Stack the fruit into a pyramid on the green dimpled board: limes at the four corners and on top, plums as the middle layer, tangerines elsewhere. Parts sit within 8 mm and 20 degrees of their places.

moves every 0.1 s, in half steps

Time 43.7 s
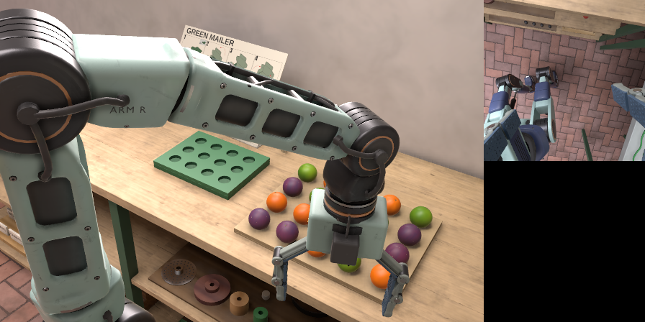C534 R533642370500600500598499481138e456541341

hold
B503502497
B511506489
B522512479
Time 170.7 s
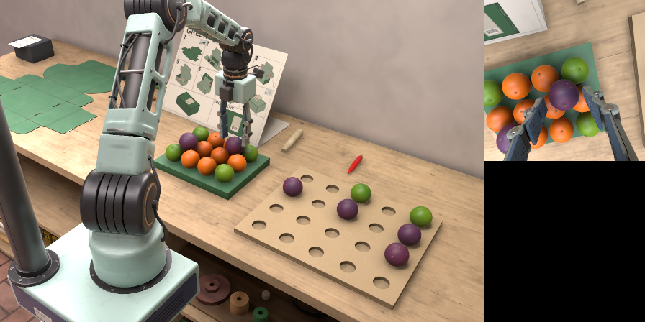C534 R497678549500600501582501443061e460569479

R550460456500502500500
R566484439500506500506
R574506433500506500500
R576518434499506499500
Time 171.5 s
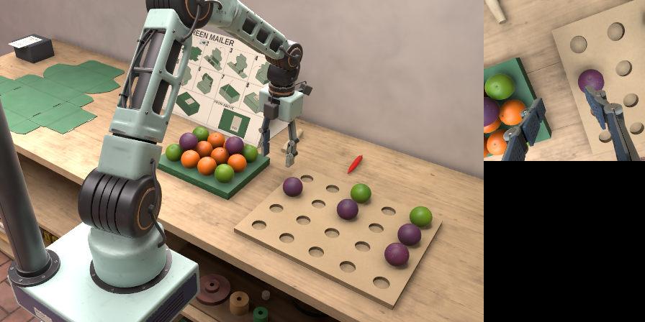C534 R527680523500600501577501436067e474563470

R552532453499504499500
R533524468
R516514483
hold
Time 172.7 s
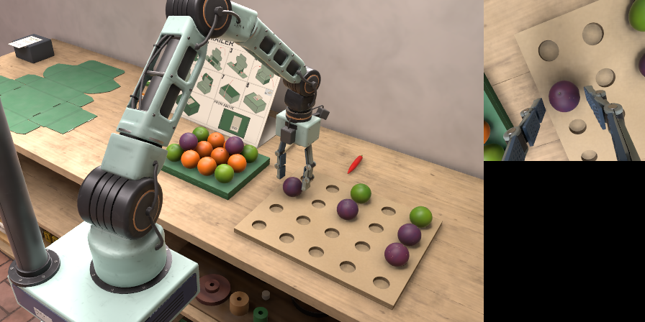C534 R535692515500600500576500435067e480568471

R500534500e505518515
R499522501500500500493e506512508
R500512500
R501506501
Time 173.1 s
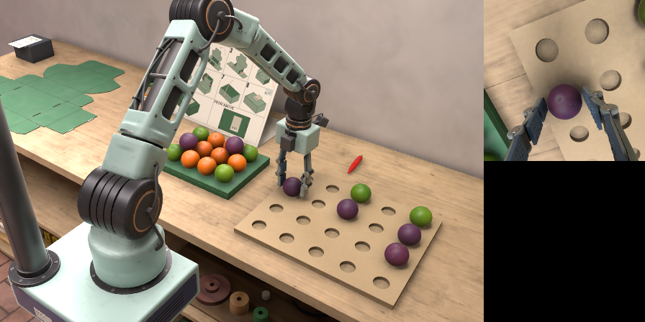C534 R535696515500600500576500435060e481571473

hold
R500500500
R500500500500500500488
hold
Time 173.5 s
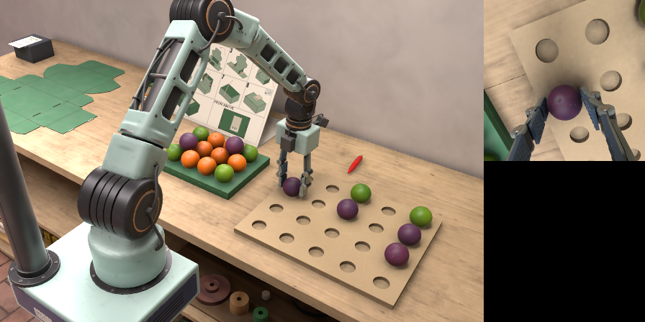C534 R535697515500600500576500435053e482571473

R500500500
hold
hold
R500498500500500500497
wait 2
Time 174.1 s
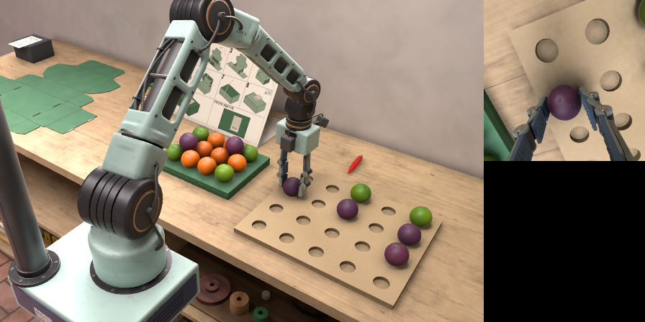C534 R535697515500600500576500435050e482571473

R500500500
R500496500
R500478500
R500452500
R492424503
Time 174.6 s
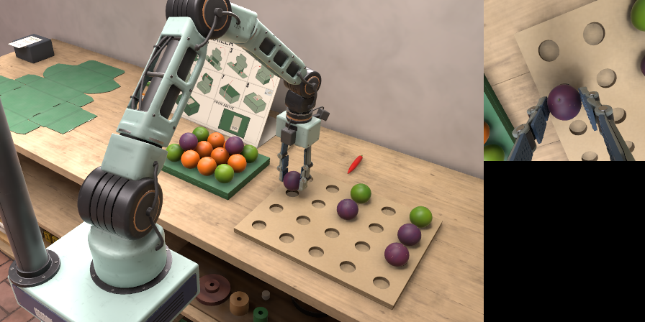C534 R535689515500600500576500435050e480569472

R480408509500498500500
R457410520501492499500
R434428529501490499500
R416456539501490499500
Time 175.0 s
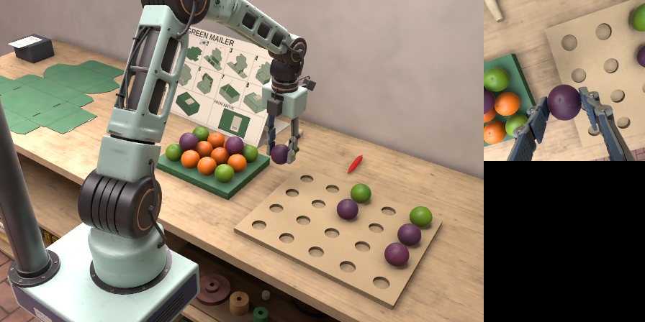C534 R524672520501600502579500439050e471559465

R405478545501490499500
R401496547501488499500
R404504547501490499500
R405510545501490501500
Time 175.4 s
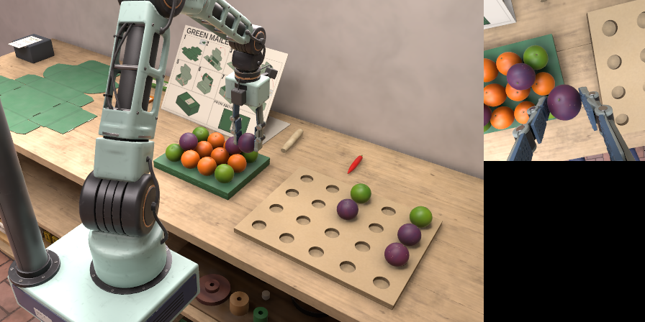C534 R502671531502600503584500446050e461557464

R409512544501490501500
R427514533501494499500
R446514526503496500500
R474508514501498501500
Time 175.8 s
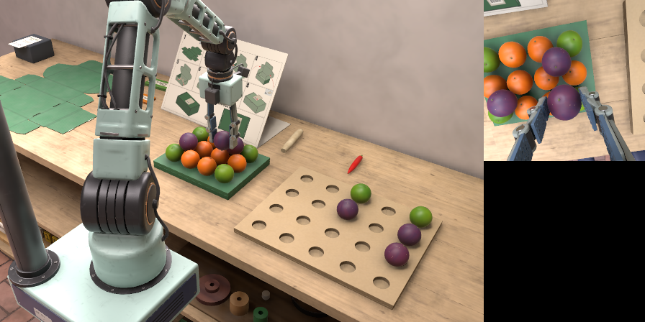C534 R488674538502600504587500450050e456557467

hold
R500498500
hold
hold
hold
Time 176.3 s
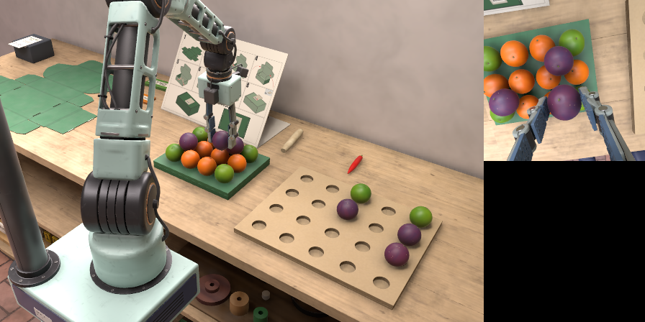C534 R488674538502600504587500450050e455558467

R500514500
R500530500e495512517
R500540500e495516523
R500542500e502516521
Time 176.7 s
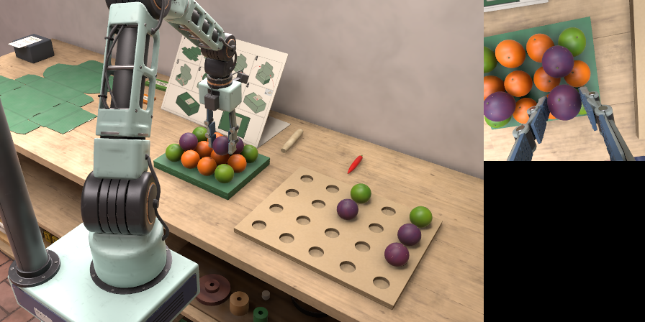C534 R488679538502600504587500450050e455560470

R500536500
R500524500
R500512500
R500506500499500499511
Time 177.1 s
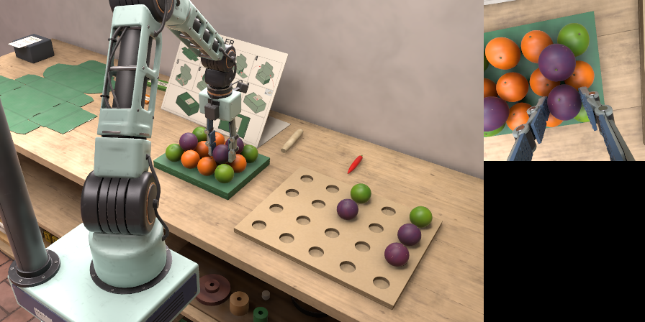C534 R488685538502600504587500450050e456562472

hold
R500500500500500500500
hold
hold
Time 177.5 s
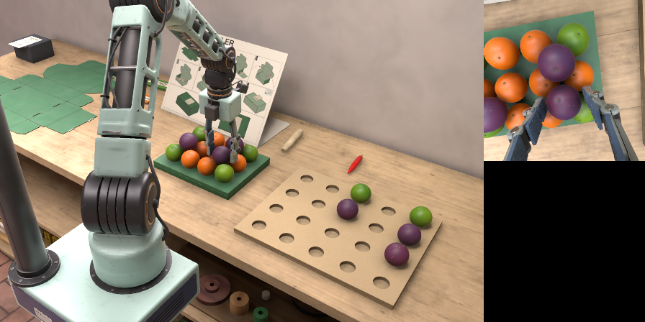C534 R488686538502600504587500450062e455562473

hold
R500478500
R503454497
R518438490
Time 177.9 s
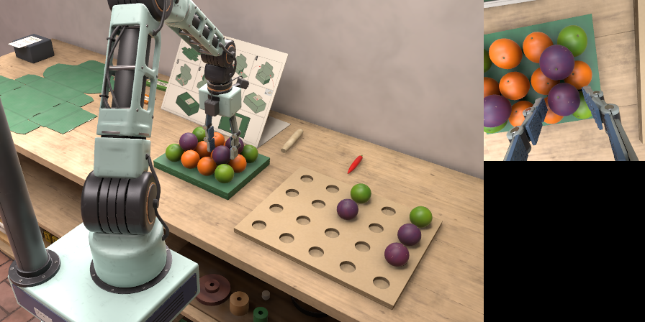C534 R488681538502600504587500450062e455560470

R536438479
R563454466499502501500
R583476452499506501505
R593496448499506501500
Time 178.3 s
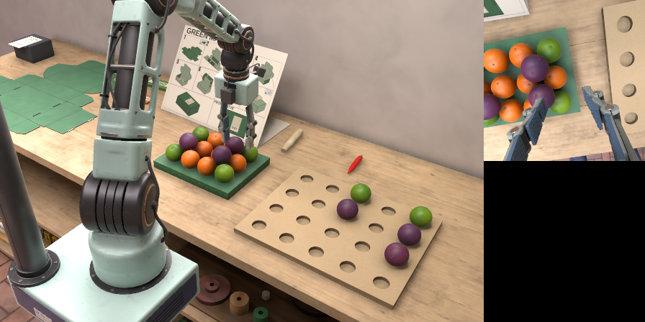C534 R501671530502600503585500448062e460556464

R592506446499506501500
R590512448497508500500
R593514448497508500500
R592512449500506500500
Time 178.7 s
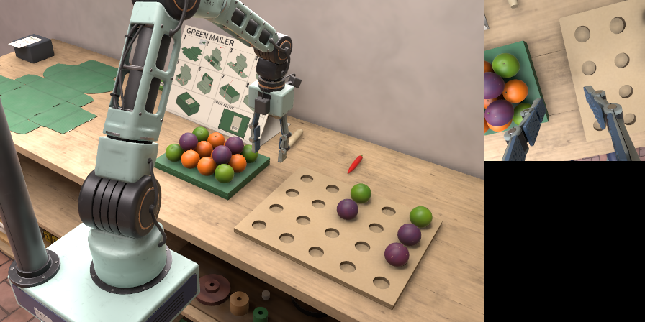C534 R521673519501600502583500444067e469557463

R596512445500506500500
R596512445499506499500
R595516446497508500500
R593518448499508501500
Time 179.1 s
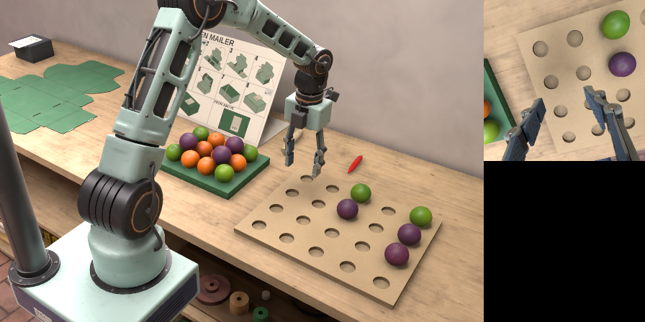C534 R542676506500600501580500440067e480561462

R590522448500506500500e553530506
R589528449499506499500
R582532454499506499500
R567532461
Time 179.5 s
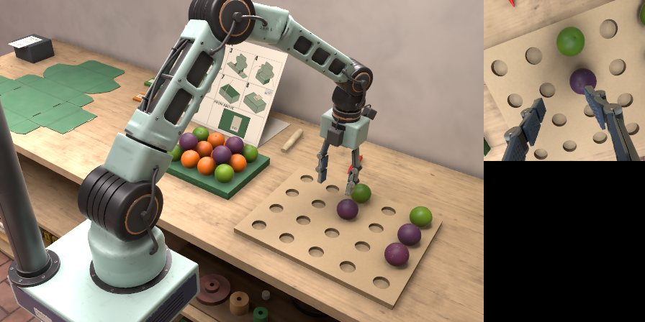C534 R561681495499600500577500436067e493568463

R546524475
R522512488
R506504497
hold
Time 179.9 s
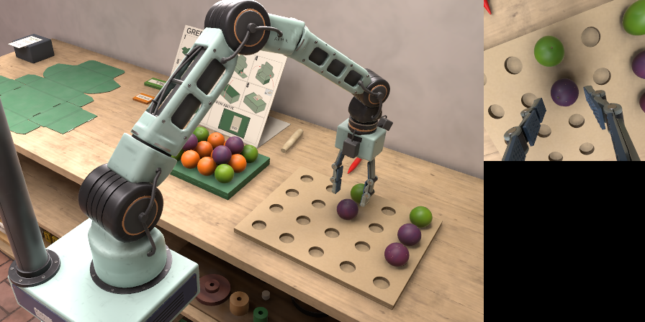C534 R568685492500600500577500436067e497572462

hold
R500500500500502500500
hold
R500508500
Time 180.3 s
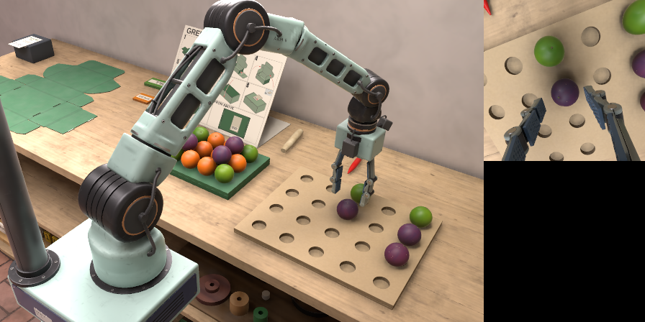C534 R568685492500600500576500435067e497572462

R499522499
R499536499
R500544497
R500540497
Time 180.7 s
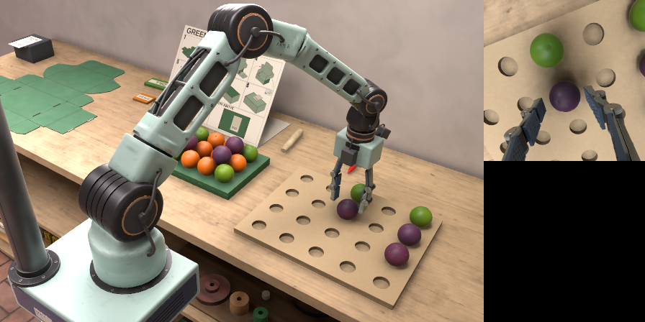C534 R568692491500600500576500435067e499574464

R499530499
R500518500500502500493
R500510500
R501504501500500500500
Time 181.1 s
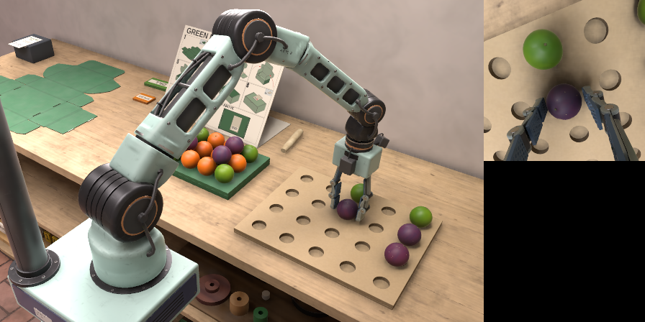C534 R567697491500600500576500434060e501577465

hold
R500500500500500500488
hold
hold
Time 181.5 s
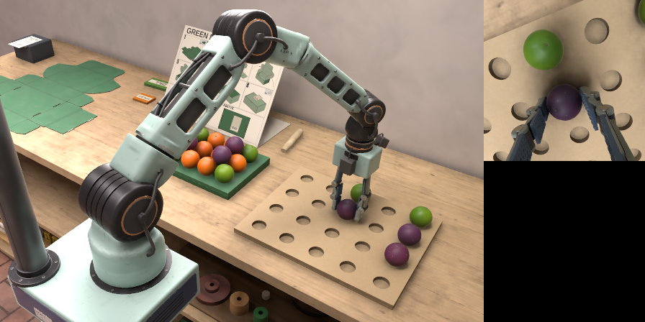C534 R567697491500600500576500435052e501577465

hold
hold
hold
R500476500
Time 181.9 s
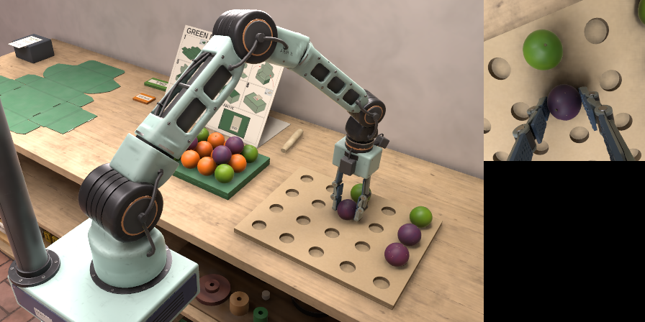C534 R568697491500600500576500435050e501577465

R500452500
R497426500500496500500
R494410503500490500500
R486402509500482500500
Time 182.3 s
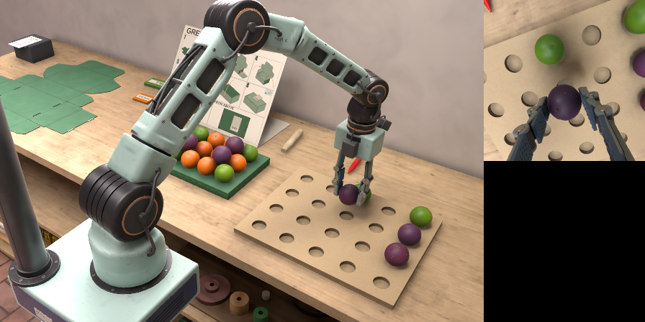C534 R567682492500600500578500437050e496570461

R474406514500472500500
R460426522500466500500
R450440530500464500500
R437460537499464501500
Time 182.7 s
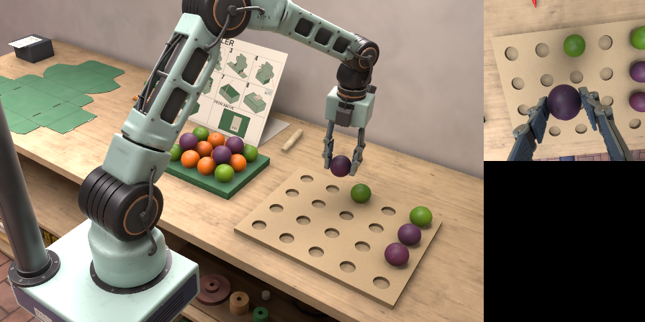C534 R559665496500600500591500458050e488561456

R435476540499466501500
R429490543500464500500
R426496543500464500500e465484502
R428498542500466503500e468488505
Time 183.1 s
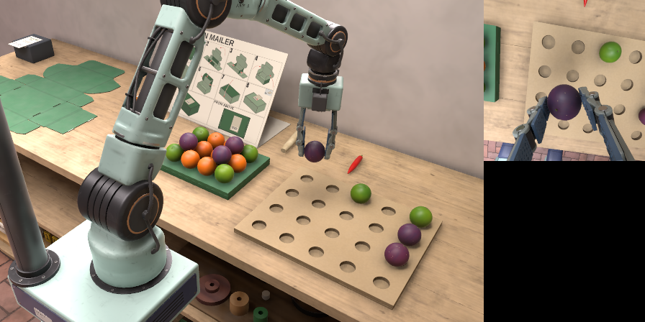C534 R543661505501600500599499484050e480556456

R429500543500464503500
R429500543500464500500
R428498542500464500500
R426498543501464501500
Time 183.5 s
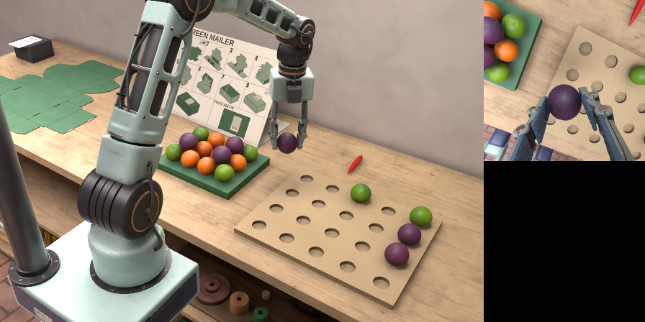C534 R527661515500600500599500512050e474554456

R428500542501466501500
R428500542500466500500
R428500542500466500500
R429500543501464501500
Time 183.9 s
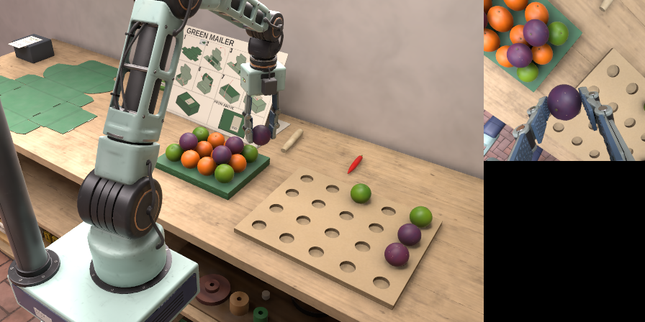C534 R511661524500600500593500537050e469554457

R426500543501464501500
R426504543500464500500
R428510542500464500500
R429516543501464501500
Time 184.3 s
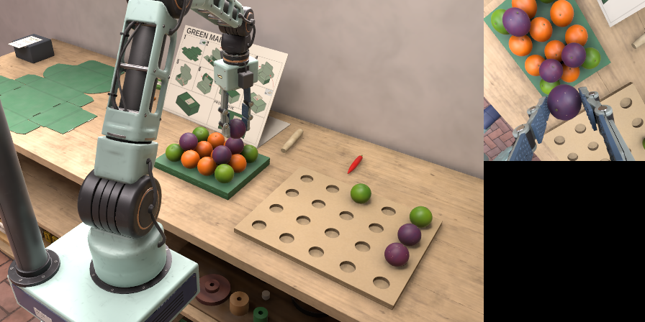C534 R495663534500600500579500561050e465555460

R430522542501466501500
R432532540500468500500
R432540540500470500500
R446540531501480501500
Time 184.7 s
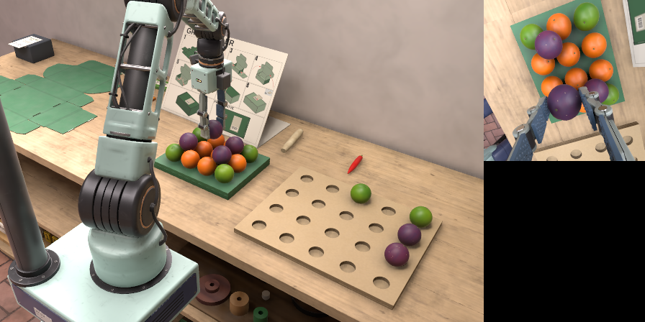C534 R480669543500600500561500579050e463559467

R462532522501490501500
R483518512
R494506503
hold
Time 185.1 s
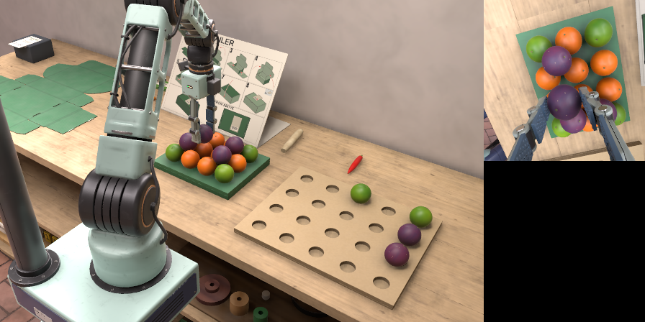C534 R475674546500600500557500582050e462561471

hold
R501514501
R503530503
R504540501499500499500
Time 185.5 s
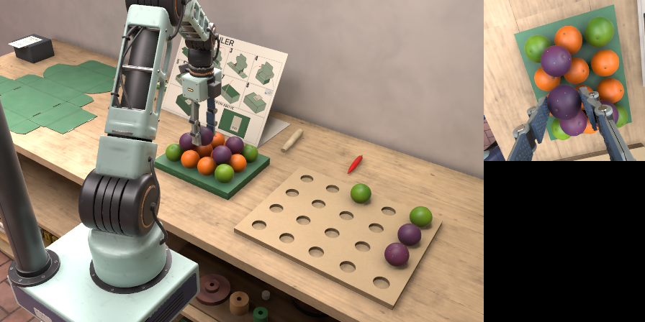C534 R475677547499600500557500582050e462562472

R503542500
R500534500
R501524499e493508510
R500512500e492504506
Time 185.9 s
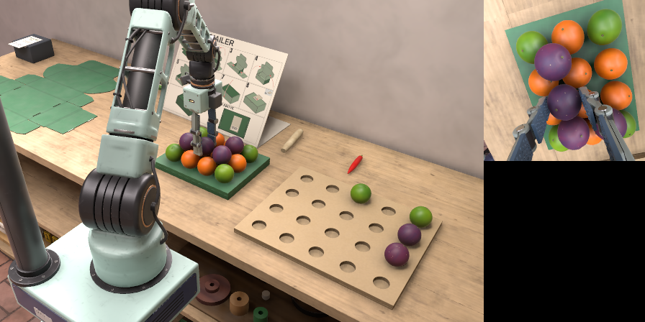C534 R475685546500600500557500582050e462565475

R499506499500500500512e497502503
hold
hold
R500500500
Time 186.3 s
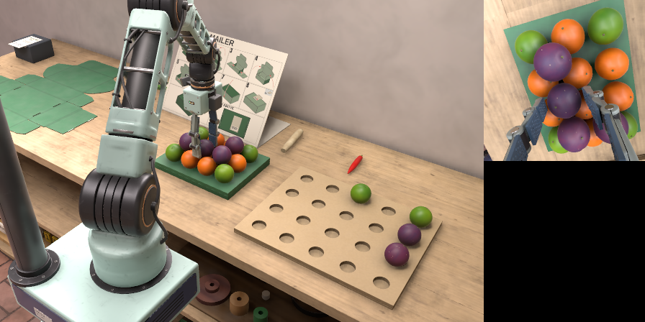C534 R475686546500600500557500582062e462565476

hold
hold
R500476500
R503452497
